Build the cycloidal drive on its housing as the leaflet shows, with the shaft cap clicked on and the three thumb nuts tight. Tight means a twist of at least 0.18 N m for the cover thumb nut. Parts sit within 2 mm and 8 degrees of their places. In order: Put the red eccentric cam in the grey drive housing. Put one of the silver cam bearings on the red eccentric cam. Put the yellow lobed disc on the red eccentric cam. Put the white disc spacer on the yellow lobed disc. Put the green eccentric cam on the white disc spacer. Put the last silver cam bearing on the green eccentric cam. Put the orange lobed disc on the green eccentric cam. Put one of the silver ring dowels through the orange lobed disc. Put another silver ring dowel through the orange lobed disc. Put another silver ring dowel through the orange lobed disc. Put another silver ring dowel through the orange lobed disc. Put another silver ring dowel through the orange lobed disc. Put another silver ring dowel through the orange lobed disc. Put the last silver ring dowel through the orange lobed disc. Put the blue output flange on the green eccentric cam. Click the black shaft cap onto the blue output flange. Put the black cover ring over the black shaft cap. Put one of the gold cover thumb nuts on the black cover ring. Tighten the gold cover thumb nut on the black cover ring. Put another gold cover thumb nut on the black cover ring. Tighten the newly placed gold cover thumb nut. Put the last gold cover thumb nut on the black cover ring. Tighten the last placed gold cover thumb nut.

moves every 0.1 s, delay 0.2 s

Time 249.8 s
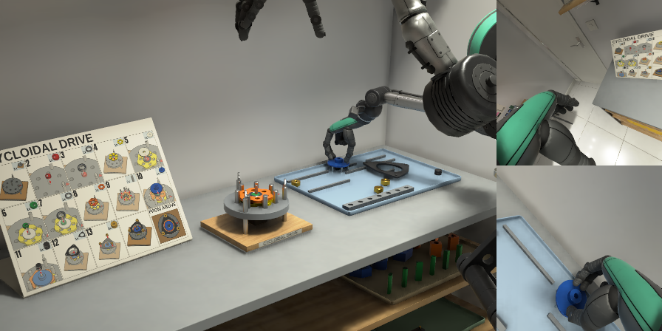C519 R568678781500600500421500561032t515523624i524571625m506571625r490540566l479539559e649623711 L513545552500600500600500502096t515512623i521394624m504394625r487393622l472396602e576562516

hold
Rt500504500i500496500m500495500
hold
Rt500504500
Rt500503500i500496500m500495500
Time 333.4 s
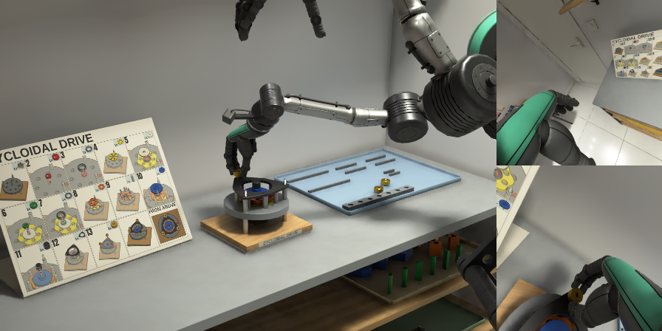C519 R496655691499600499462500593018t515530624i524564625m506562625r490541558l479540553e587618683 L513545552500600500600500502096t515512623i521394624m504394625r487393622l472396602e576562516

R500500499500532499500
Ri499494498m500494498r500502499l500501499
R501500500
R501500500500500499500
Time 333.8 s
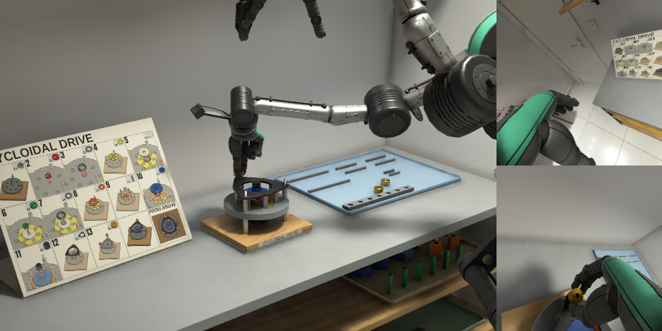C519 R495655691499600500516500599017t514530624i524563625m506562625r490541556l478541551e577610672 L513545552500600500600500502096t515512623i521394624m504394625r487393622l472396602e576562516

R501500500
Rt503513496i499494498m500495498
R501500500500498500500t501505499i499498499m500498499
R501500500500493500500t500499500i500501500m500501500
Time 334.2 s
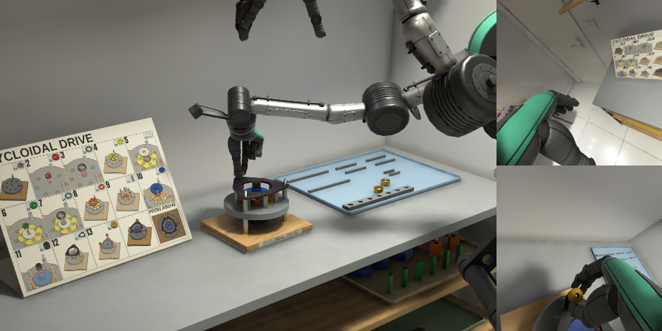C519 R496655691500600500516500599018t514530624i524564625m506563625r490543556l478542551e577609672 L513545552500600500600500502096t515512623i521394624m504394625r487393622l472396602e576562516

R500500501500477500500t499498500m500501500e517516523
R500500501500459500500t499498500i500501500m500502500
R501500501500450500500t499498500i500502500m500502500
R501499500500448500500t499497500i500503500m500504500
